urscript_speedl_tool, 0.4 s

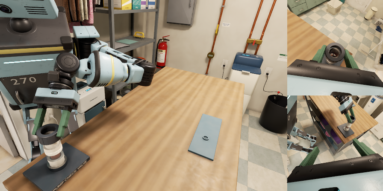R -561 217 364, 72 64 27, 56 -31 -76, 110. L -246 330 361, -4 64 -77, -100 0 6, 57. Base. Camera 1328, 2 49 87, 100 -5 0

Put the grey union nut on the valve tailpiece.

speedl(in_tool([0.000, 0.000, 0.000, 0.00, 0.00, 0.00]), a=5) # right
rq_move(0) # right
speedl(in_tool([-0.054, -0.001, 0.044, 0.00, 0.00, 0.00]), a=5) # left
rq_move(147) # left
set_base([0.000, 0.000, 0.000])
